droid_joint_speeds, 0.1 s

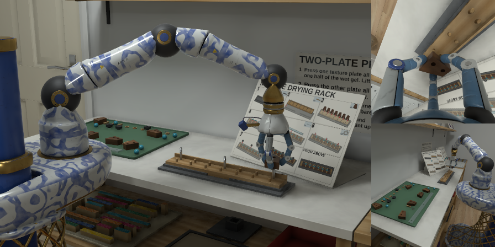R joints 47 58 -20 59 18 65 -77, 389 -517 90, -1 -3 -100, 98 19 -1, 34, tips 0 -23 146, 22 13 146, -22 13 146. Torso joints 533. Base. Camera -955 -1117 597, 80 54 -26, 56 -83 -1

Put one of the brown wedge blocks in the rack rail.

[0.00, 0.04, 0.01, -0.01, 0.00, -0.03, 0.00, 0.86, 0.000, 0.000, 0.000, 0.000, 0.000, 0.000, 0.000, 0.000, 0.000, 0.000, 0.000, 0.000, 0.00]
